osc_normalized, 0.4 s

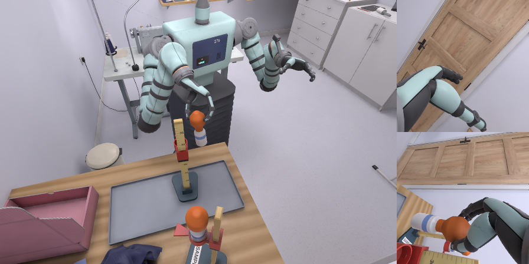R 471 -291 360, 51 -42 -75, 76 63 16, 39, tips 5 11 104, 19 62 105, 4 63 106. L 498 86 396, 61 -79 -4, -80 -61 -1, 81, tips 13 10 103, 18 -89 104, 3 -89 105. Base. Camera 870 -519 760, -61 35 -71, 51 86 -3

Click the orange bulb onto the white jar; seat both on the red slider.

[-0.133, -0.251, 0.099, -0.112, 0.118, 0.449, 0.40, 0.000, 0.000, 0.000, 0.000, 0.000, 0.000, 0.000, 0.000, 0.000, -0.001, -0.006, 0.001, 0.000, 0.000, 0.000, -1.00, 0.000, 0.000, 0.000, 0.000, 0.000, 0.000, 0.000, 0.000, 0.000, 0.000, 0.000, 0.000]
